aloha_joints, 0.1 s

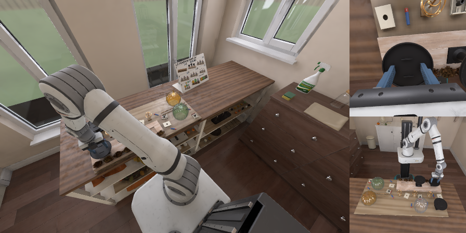R joints -27 40 105 -1 34 36, 529 243 111, 1 0 -100, -14 -99 0, 61. Torso joints 543. Base. Head -40 49. Camera -16 100 791, 50 -42 -76, -64 -77 0
[-0.480, 0.694, 1.841, -0.012, 0.601, 0.626, 0.56, 0.543, 0.000, 0.000, 0.000, -0.698, 0.856]

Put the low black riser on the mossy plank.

[-0.479, 0.696, 1.843, -0.012, 0.598, 0.634, 0.45, 0.543, 0.000, 0.000, 0.000, -0.697, 0.856]
